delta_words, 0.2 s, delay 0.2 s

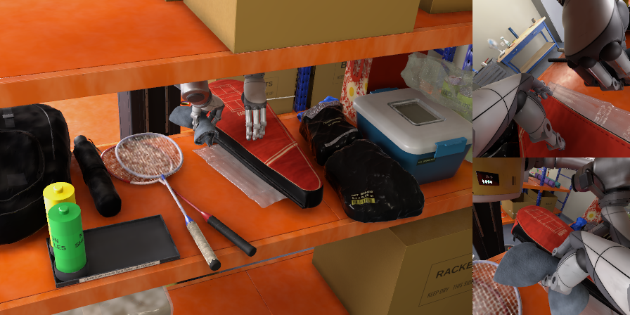R -58 922 1575, -20 96 17, 65 0 76, 12, tips 15 28 135, 26 55 136, 7 56 138, -12 53 131. L 88 924 1575, 0 100 0, -14 0 99, 92, tips 10 3 134, 25 -105 136, 7 -106 136, -11 -106 131. Base. Camera 1064, 3 55 83, 100 -5 0

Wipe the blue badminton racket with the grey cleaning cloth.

R right 0 tipaway 0 close 12t507552476i491472485m498480489r500495498 L right 0t500500500i500501500m500500500r500500500 B500518409
